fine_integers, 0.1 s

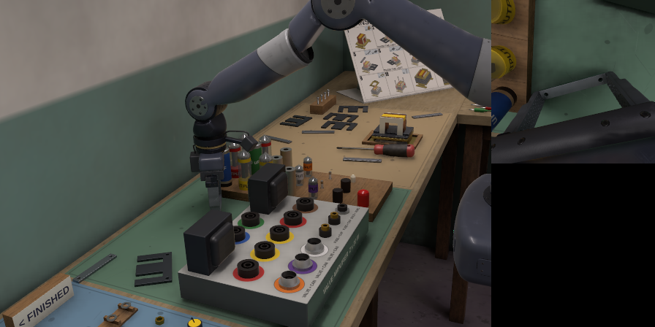R 664 51 823, 0 0 -100, -48 88 0, 95. Base. Camera 91 951 1329, 45 -82 -37, -89 -46 -7
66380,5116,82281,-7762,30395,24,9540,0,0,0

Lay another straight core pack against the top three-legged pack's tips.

66393,5050,86595,-7760,30400,24,8596,-8,-2,-3
